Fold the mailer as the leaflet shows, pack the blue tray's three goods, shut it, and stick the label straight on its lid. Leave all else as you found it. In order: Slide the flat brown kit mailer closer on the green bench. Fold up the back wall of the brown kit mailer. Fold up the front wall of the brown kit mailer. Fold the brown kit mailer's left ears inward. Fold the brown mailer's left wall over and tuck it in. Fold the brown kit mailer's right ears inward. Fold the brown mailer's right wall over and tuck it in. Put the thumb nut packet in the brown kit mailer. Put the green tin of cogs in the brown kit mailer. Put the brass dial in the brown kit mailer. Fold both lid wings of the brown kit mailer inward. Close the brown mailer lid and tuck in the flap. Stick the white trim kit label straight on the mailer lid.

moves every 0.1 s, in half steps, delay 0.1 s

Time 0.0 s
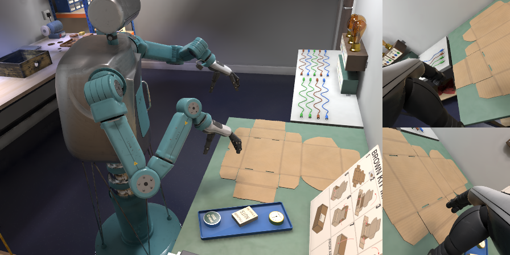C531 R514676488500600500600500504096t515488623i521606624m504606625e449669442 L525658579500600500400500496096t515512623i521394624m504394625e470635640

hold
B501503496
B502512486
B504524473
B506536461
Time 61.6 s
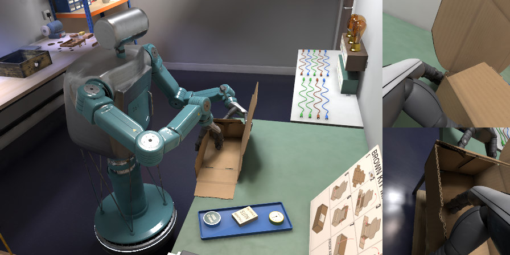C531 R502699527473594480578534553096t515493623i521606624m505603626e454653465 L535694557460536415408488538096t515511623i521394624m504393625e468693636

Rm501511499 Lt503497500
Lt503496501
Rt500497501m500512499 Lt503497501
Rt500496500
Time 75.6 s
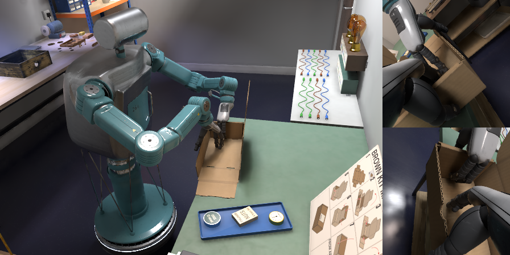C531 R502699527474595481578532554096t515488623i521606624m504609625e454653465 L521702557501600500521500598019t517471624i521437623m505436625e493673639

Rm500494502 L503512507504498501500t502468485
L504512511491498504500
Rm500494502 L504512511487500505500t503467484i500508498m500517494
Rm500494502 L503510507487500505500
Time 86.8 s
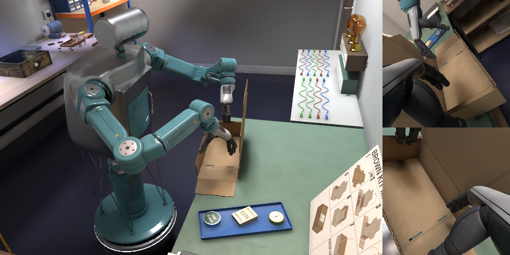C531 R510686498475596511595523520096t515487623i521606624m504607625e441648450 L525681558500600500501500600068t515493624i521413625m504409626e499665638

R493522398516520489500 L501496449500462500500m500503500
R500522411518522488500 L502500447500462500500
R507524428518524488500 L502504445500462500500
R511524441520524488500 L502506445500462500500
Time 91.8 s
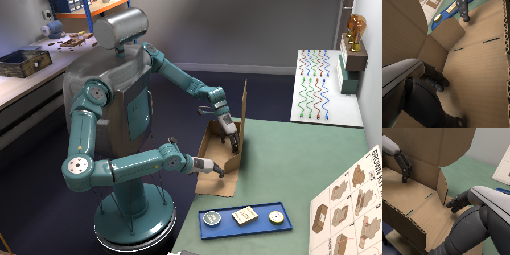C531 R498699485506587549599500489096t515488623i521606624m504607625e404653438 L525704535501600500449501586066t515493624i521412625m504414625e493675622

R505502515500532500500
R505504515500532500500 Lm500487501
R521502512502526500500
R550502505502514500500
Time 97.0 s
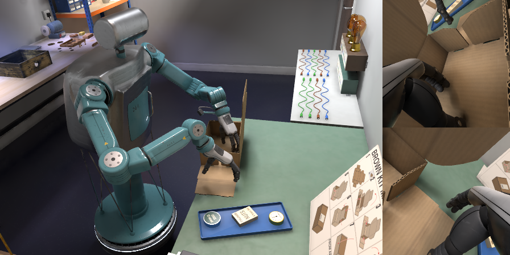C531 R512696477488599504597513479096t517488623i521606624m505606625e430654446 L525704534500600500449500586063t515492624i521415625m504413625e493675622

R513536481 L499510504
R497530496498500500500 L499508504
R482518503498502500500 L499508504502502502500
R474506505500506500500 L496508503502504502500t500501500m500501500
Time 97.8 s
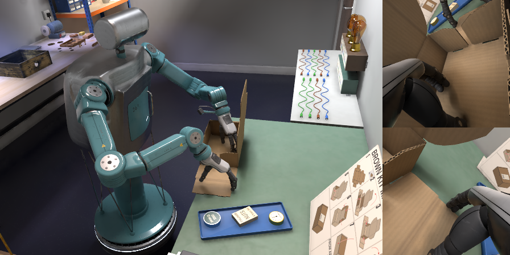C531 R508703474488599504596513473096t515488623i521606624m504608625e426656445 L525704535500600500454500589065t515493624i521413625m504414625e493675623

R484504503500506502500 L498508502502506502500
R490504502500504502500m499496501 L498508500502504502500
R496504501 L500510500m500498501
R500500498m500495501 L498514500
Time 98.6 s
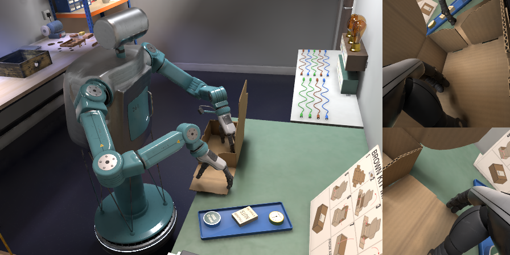C531 R506699475487599504594514470096t515488623i521606624m504606626e425656444 L525704535500600500457501590066t515495624i521414625m504415625e494675623

Rm500497500 Lm501495501
Li500498500
Rt500501500i500496501m500498499
R498496502499490496500t500504501i500492501m500500499 Lt499497501i500497501m500494502
R495488507498476488500t500505501i500493501m500501500
R493484507497468484500t500509502i500495501m500498500
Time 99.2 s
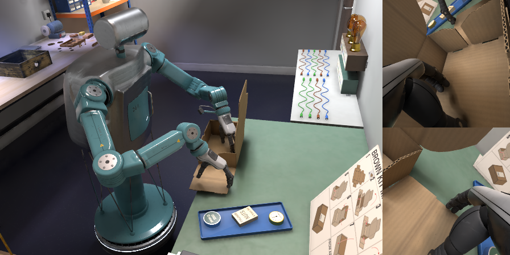C531 R505699475488599504595513472096t516490624i521602625m504605625e425655444 L525704535500600499457501590066t515495624i521414625m504414625e494675623

R491486508499466484500t500502500i500499500m500499500 Lt499497500m500494501
R488488510500464488500t499501500m500495500 Li501496499m501493501
R483492509500464492500i500501500m500495500e468478484
R481494510501464496500t500502500i500499500m500499500 Lt499497500
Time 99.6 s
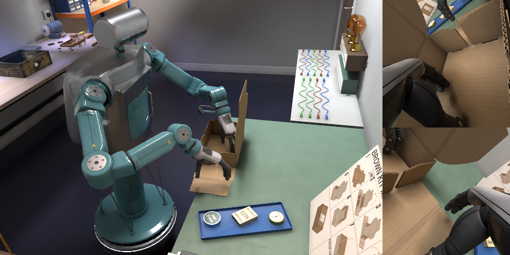C531 R503695477498600500600502497090t515495624i521598625m504603625e417653440 L524704535500600499457501590066t515494625i521414626m504414625e494675623

R479496508500462500500t500501500i500500501m500497500 Li500501500
R477496508500462500500m500498500 Lt499496500m500492501
R475496507500462500500t500499500i500501500 Li499502500
R474500503502462500500
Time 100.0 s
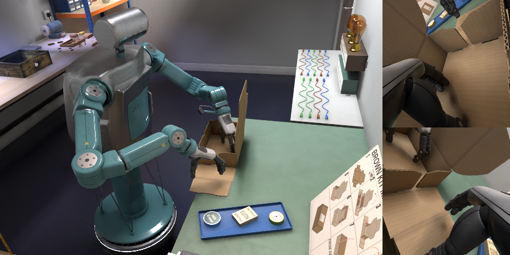C531 R499694479501600500597500524087t515496624i521598626m504599625e412649438 L525704535500600500457500590067t515495624i522411625m504414625e494675623

R473502497502462500500 Li500502500m500491501
R470502491502462500500 Li500502500
R470502491502462500500 Lt499496500m500491502
R470502493502462500500 Lt499495500i500503500
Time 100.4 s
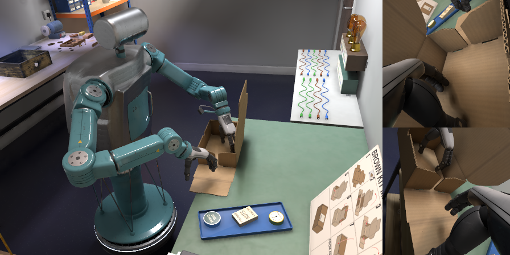C531 R491694479502600501585498553088t515495624i521599625m504599625e405645436 L524704535500600500457500590067t515494624i521411625m504414625e494675623

R470502493502462500500 Lm500491502
R470506493504462497500 Lt499495501
R469512496507464495500 Lm500490502
R467520500513466492500
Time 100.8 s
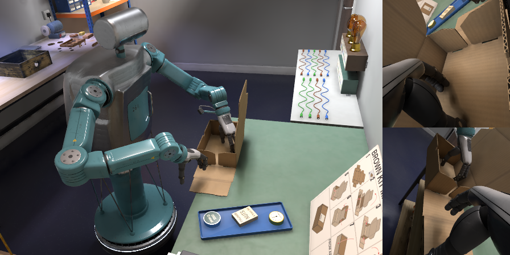C531 R485694478503600503569496572088t515495624i521599625m504599625e402643435 L524704535501600500457500590066t515494624i521413625m504413625e494675623

R468526502517468491500 Li500499500
R468530504519468490500
R466532504518468488500 Lm501490502
R472542505522476488500
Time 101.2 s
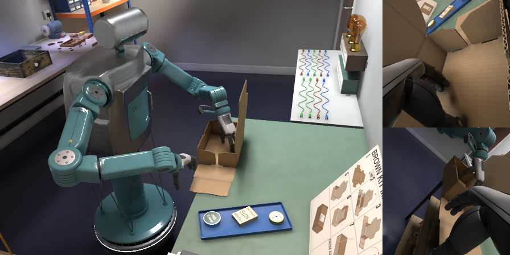C531 R478698480508599515549483585088t515495624i521599625m504599625e397644435 L524704535500600500457500590066t515494625i521413625m504413625e494675623

R483556507528486487500 Lt500495500
R492568510534492486500
R494572509536494485500 Lt499496499
R500574508534498486500e513564526
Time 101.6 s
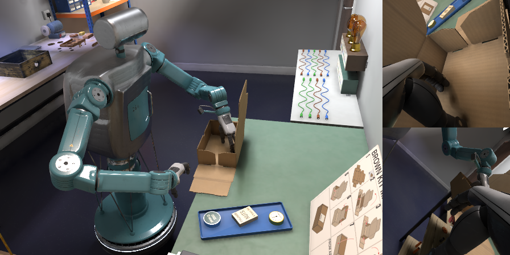C531 R474709482515592535536462585088t515495624i521599625m504599625e395651437 L524704535501600500457500590066t515494625i521413625m504413625e494675623

R509574506532504486500e517572536
R519574503532508486500e519588549 Lm500489502
R523572502532510486500e524596563 Lt499495500
R540554497524514489500e534582563
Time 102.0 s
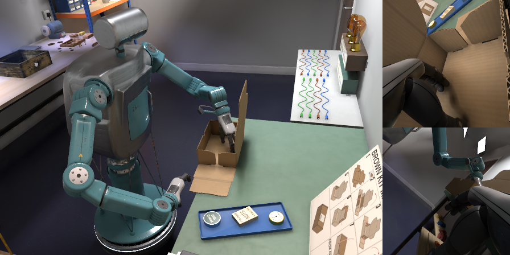C531 R475723484525578557531438572088t515495624i521599625m504599625e398667445 L524704535501600499457501590066t515494624i521413625m504413625e493675623

R561528491515516493500e545558555
R553510490507512497500e539532535
R528504495
Lt499495501m500488501
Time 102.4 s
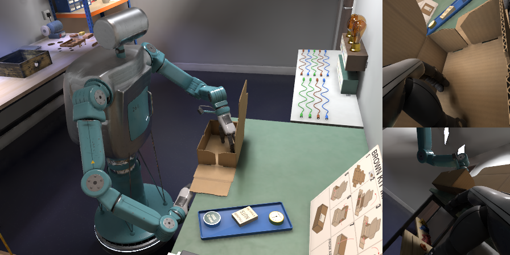C531 R485730484536568564533426559088t515495624i521599625m504599625e407680456 L524704535501600499457501590066t515494624i521413625m504413625e493675623

hold
hold
R502472498
R501440496498500502500
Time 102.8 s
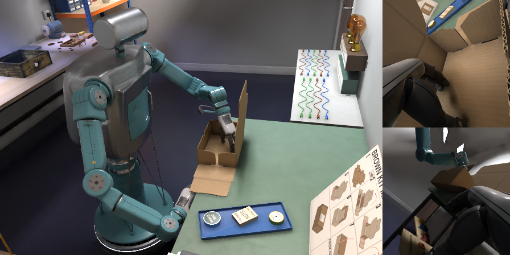C531 R486730483536568564533427559088t515495624i521599625m504599625e407680457 L524704535501600500457500590067t515494624i521413625m504412625e493675623

R499426494
R499426494498500502500 Lm499490501
R502424489496496503500
R504422487494490503500e498454466
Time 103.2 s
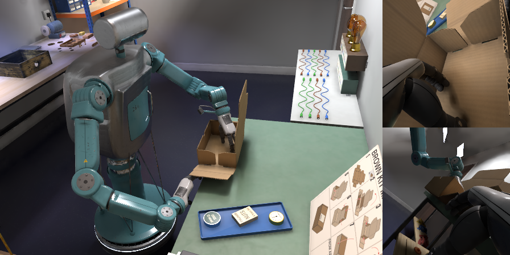C531 R485716483535570562534428561088t515495624i521599625m504598625e400674450 L524704535501600500457500590067t515494625i521413625m504412625e494675623

R508420486493488503500e510452466 Lm500491502
R514420487493486503500
R521422490493486503500
R528424495493488503500m500502500 Lt500495500m500491502
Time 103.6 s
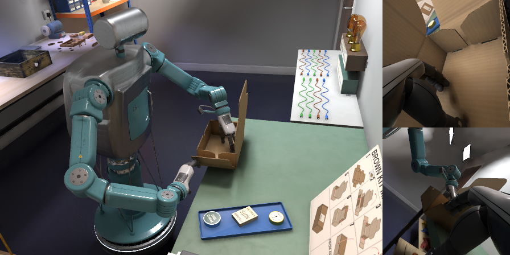C531 R487697480528574561530433568087t515495624i521599625m504597625e403663443 L524704535501600500457501590067t515494625i521413625m504412625e494675623

R533434512496492503500
R534446532502496500500 Lm500491502
R534462542504500499500m500502500
R533474545504500499500e525502505
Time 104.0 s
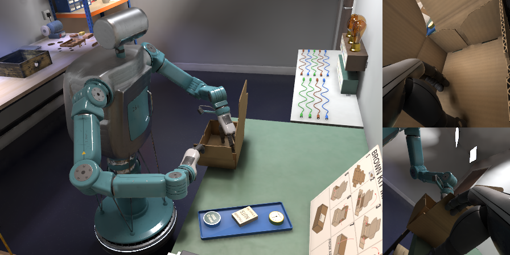C531 R492684483524576560528435571088t515495624i521598626m504598625e408661442 L524704535501600500457501590067t515494624i521413625m504412625e493675623

R534486549504500499500m500499500e528506507 Lm500492501
R532494549m500499500e525510512
R520500531e516508509
hold
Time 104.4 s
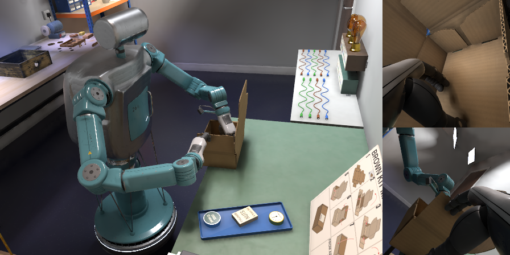C531 R498680493524575562527434570088t515495624i521598626m504599625e413663444 L524704535501600500457501590067t515494624i521413625m504412625e494675623

R504502499
hold
Lm500493502
hold
hold
R504504499i500502499 Lt500494500
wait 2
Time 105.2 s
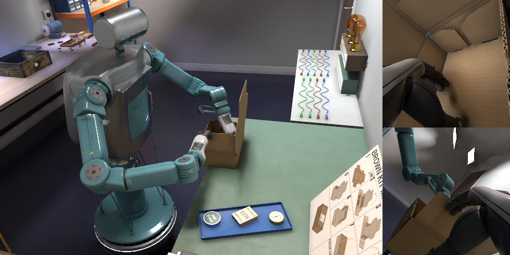C531 R499680494524575562527433569088t515495624i521598625m504598625e414663445 L524704535501600500457501590067t515494624i521413625m504412625e493675623

hold
R514508518500498500500t500505500i500493500m500495500
R523514536
R527520546500494500500t500504500i500493501m500495500 Lm500494501
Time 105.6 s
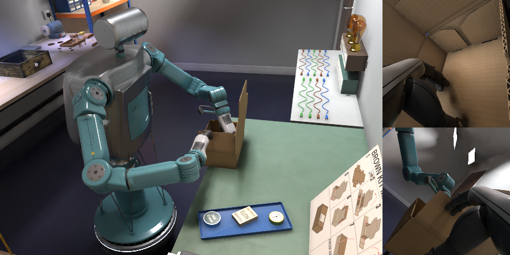C531 R501681497524574562526433570082t515498625i521595625m504596625e415663445 L524704535501600499457501590067t515494624i521413625m504412625e493675623

R527524544500492500500t500504500i500493501m500495500
R526528540498490500500t500504500i500494500m500495500 Lt501494500
R525530534494492503500t500504500m500495500
R521530527487494505500t500504500i499496500m500495500 Lm500494502
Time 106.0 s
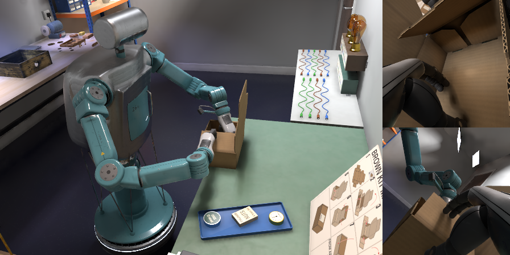C531 R506686507519575563522434572069t515504625i522586625m504588625e425668452 L524704535501600500457501590067t515494624i521413625m504412625e493675623

R516526521479494506500t500504500i500495500m500495500
R513520514471496507500t500504500i500495500m500495500e528474495
R510516510467500510500t500504500i500495500m500495500e524466489
R509518504467502510500t500501500i500499500m499500500 Lt501493501m500495502
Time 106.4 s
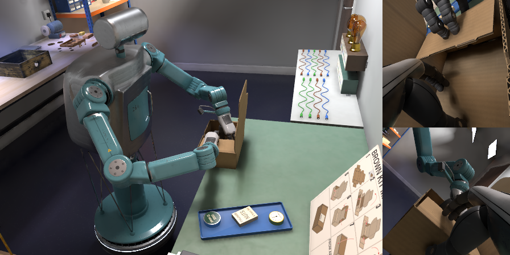C531 R508690510514585551522447582060t515507625i521581625m504583625e430665452 L524704535501600500457501590067t515494624i521413625m504412625e493675623

R507522503469502508500t500506500i500497500m500499500
R505524503469500508500t500507500i500495500m500498500
R503524504471500507500m500497500
R502524502473500507500t500506500i500495500m500496500
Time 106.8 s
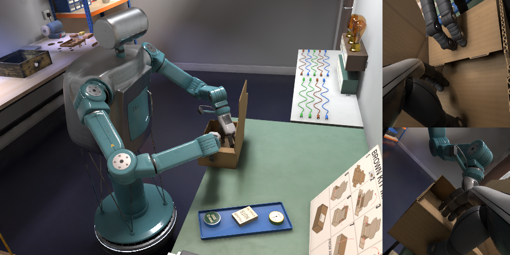C531 R508694510509595530525469592052t515512625i521577625m504581625e434660451 L524704535501600500457501590067t515494625i521413625m504412625e494675623

R502524500475500507500t500506500i499495500m500496500
R502522500477500508500m500496500
R502522500479500506500t500505499i500495499m500496499
R502520498479500506500t500506499i500495499m500496499
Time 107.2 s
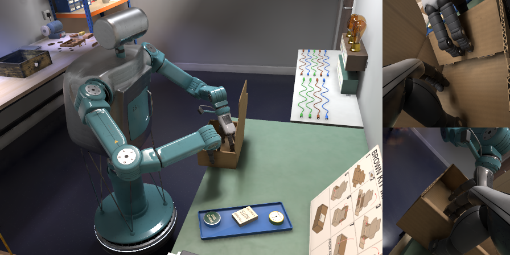C531 R508698509504599512527487596043t515516625i521573625m504576625e438657452 L524704535501600500457501590067t515494625i521413625m504412625e494675623

R502518498481500506500i500495500m500497500
R501514496485500505500t500505499i500496500m500497500 Lt500493499
R501512494487500505500t500506499i500495499m500497500
R501512494487500505500t500508499i500494499m500496500 Lm500496501
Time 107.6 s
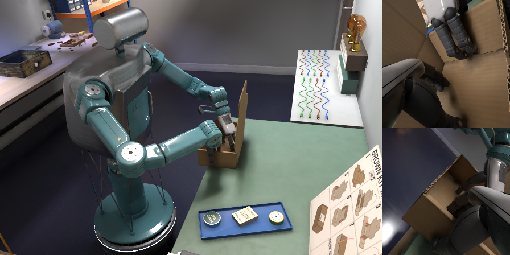C531 R508701508500600499527501596034t515521624i521569625m504572625e441655453 L524704535501600500457501590066t515493624i521413625m504412625e494675623

R503510493489500504500t500507499i500494499
R501508494490500502500t500507499i500494499m500497499
R500508492t500508499i500492499m500496499 Lt500495501
R500508490496500503500t500508499i500491499
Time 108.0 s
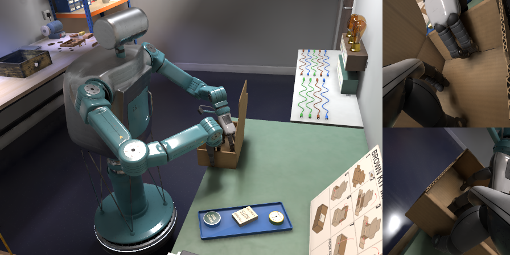C531 R508702508498600492527508596026t515526623i521567624m504569624e443653454 L524704535501600499457501590065t515492624i521413625m504412625e493675623

R500510488496500503500t500509499i500490498
R502512487t500510498i499487497m500495499 Lt500496501
R501512484t500510497i499486496
R501512484506500499500t500511497i499485496m500494499 Lt500497500m500497502
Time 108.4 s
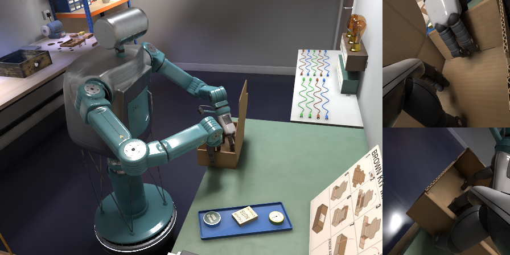C531 R508702507498600491527509596023t516529623i521567625m504568624e443653454 L524704535500600500457500590065t515492625i521413625m504412625e494675623

R501512484514500497500
R499512486516500497500t501512496i499484495 Lt500499500
R499510486516500497500t501513496i499484495m500493498e479506488 Lt500499500m500499501
R500510488518500497500t501513496i500483494 Lt499500500
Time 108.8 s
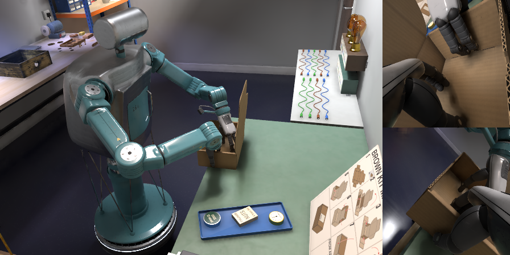C531 R508702506500600501526499596022t515530623i521567625m504567625e440655453 L524704534501600499457501590064t516491625i521413625m504411626e494675623

R500508488518500497500i500482494m501492497 Lt500501500
R500506490517500495500t502514496i500481494m501491497
R500504492519500494500t501514496i499482494 Lm500499501
R501504494519500494500t501514496i499483494m500494498 Lt499501500
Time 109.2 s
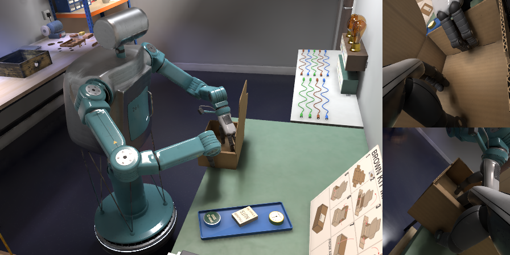C531 R507702505504599513526487596010t516535621i522560624m505561623e437657451 L524704534500600500457501590065t515492624i521413625m504412625e494675623

R502502498520500496500t501515496m500496500 Lm499499501
R502502498520500496500t502516495i499486495m500496500 Lt499501500
R502502500519500494500t502517494i498484494m500495499 Lt500502500m500499501
Rt502519493i498482493m500493497 Lt500502500
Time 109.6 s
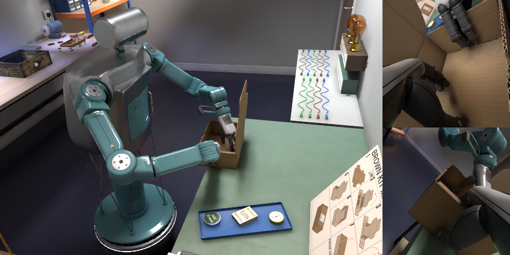C531 R507702504508596528526471592004t515538622i521556624m505557623e432661450 L524704534501600500457501590065t515492624i521413625m504412625e494675623

R502502502506500499500t502521492i498481492m500492497
Rt503522491i499480491m500492496
Rt503523490 Lt500503500m500500501
R502504502
R505506503494500501500t503525489i498479490m501491496
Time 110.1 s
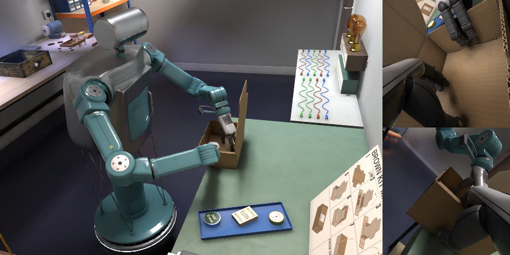C531 R507702504508595529526470592004t515537622i521555625m504556623e432661451 L524704534501600500457501590065t515492624i521413625m504412625e494675623

R505508505481500506500
R505510507469500510500t503526488i498478488m500490495 Lt499503501m500500502
R504516509465500511500 Lt499504501
R503520507467500508500t504528487i498478488
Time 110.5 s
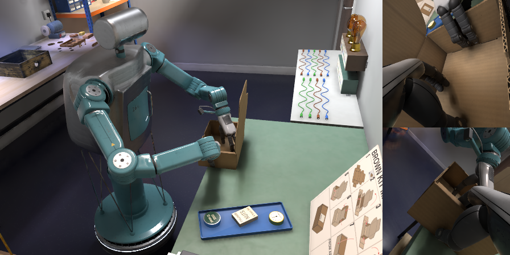C531 R507702504504599516527483595003t515537622i521555625m505556623e435658451 L524704534501600500457501590065t515493624i521413625m504412625e494675623

R505526505469500508500t504530485m501491495
R505530503477500508500
R502532502t505534482i498479489m501493497 Lt500505499
R502532500496500503500e503502504 Lt500506499m501500500
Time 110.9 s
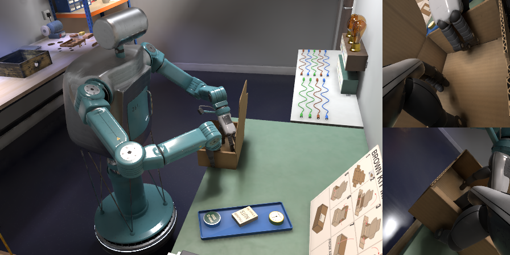C531 R507703505499600495527505596003t515535623i521553623m504554621e441654453 L524704534501600499457501590064t515492625i521413625m504412626e494675622

R502532498
Lt500506499
L499528506
Lt500507500m501501501
R502530498t503527488i498484492m500495498
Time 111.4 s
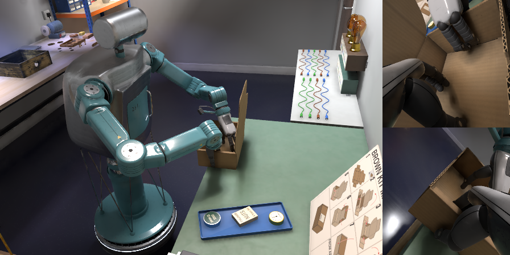C531 R507703505499600494527506596003t516535623i521553623m504553622e442653453 L524704534501600499457501590065t515493624i521413625m504412625e493675622

R502522498t501510497i499494498m500498499
R499512496t500499500i499500500m500501500 Lm500501501
R499508496i498501500 Lt499507500
R501502496t500499500i499502500m500502500
